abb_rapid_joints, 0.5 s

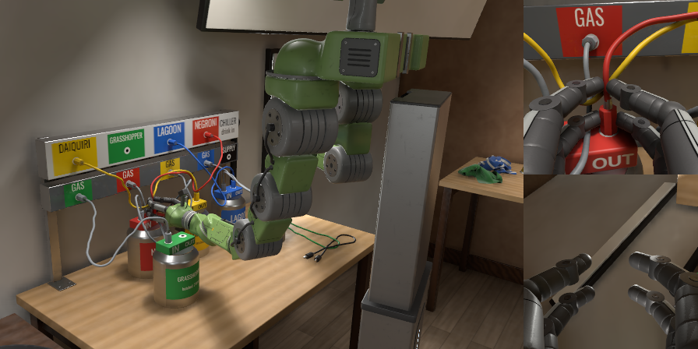R joints 42 0 79 69 15 -113 -91, 421 -643 537, 30 -79 -53, 44 61 -66, 35, tips 18 -25 147, 18 25 147, -18 25 146, -18 -25 147. L joints -39 20 4 54 53 35 18, 673 -135 218, 98 -21 6, -21 -98 -6, 1, tips 18 3 145, 18 -14 149, -18 -15 147, -18 11 145. Torso joints 790. Base. Camera -244 1055 767, 40 -87 -28, -90 -43 4
T_ROB_R: MoveAbsJ [42.4,0.1,78.6,68.9,14.7,-113.1,-90.5], vmax, fine, tool0;
T_ROB_R: g_MoveTo 34.5;
T_ROB_R: Set_thumb [18.4,-25.3,146.7];
T_ROB_R: Set_index [18.4,25.3,146.5];
T_ROB_R: Set_middle [-18.4,25.4,146.4];
T_ROB_R: Set_ring [-18.4,-24.8,146.6];
T_ROB_L: MoveAbsJ [-38.5,19.9,4.1,54.3,53.3,35.0,17.6], vmax, fine, tool0;
T_ROB_L: g_MoveTo 0.9;
T_ROB_L: Set_thumb [18.4,3.0,145.1];
T_ROB_L: Set_index [18.4,-13.9,149.3];
T_ROB_L: Set_middle [-18.4,-14.9,146.6];
T_ROB_L: Set_ring [-18.4,11.2,145.2];
Set_torso [790.3];
Set_base [0.0,0.0,0.0];

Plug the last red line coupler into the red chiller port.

T_ROB_R: MoveAbsJ [42.4,0.6,78.6,68.5,14.7,-113.1,-90.5], vmax, fine, tool0;
T_ROB_R: g_MoveTo 34.7;
T_ROB_R: Set_thumb [18.4,-25.5,146.6];
T_ROB_R: Set_index [18.4,25.4,146.5];
T_ROB_R: Set_middle [-18.4,25.5,146.3];
T_ROB_R: Set_ring [-18.4,-24.9,146.5];
T_ROB_L: MoveAbsJ [-38.6,17.2,7.0,55.8,60.5,33.0,11.5], vmax, fine, tool0;
T_ROB_L: g_MoveTo 0.0;
T_ROB_L: Set_thumb [18.4,10.7,144.6];
T_ROB_L: Set_index [18.4,-7.9,142.8];
T_ROB_L: Set_middle [-18.4,-8.9,143.2];
T_ROB_L: Set_ring [-18.4,9.5,143.4];
Set_torso [789.3];
